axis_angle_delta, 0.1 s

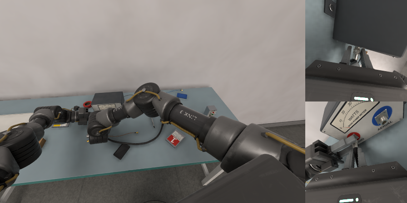R 650 98 52, 86 6 -51, -24 -83 -50, 11. L 688 93 50, 1 -92 -39, -11 -39 91, 28. Base. Head -22 43. Camera 126 -30 618, 68 -27 -68, -37 -93 0

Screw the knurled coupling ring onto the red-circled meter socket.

right position: 0.4 -0.2 -0.1; rotation: -0.10 -0.09 -0.99 0.4; gripper: 0.0
left position: 0.1 0.0 -0.1; rotation: -0.14 0.26 0.96 0.3; gripper: 0.9
base: 0.0 0.0 0.0
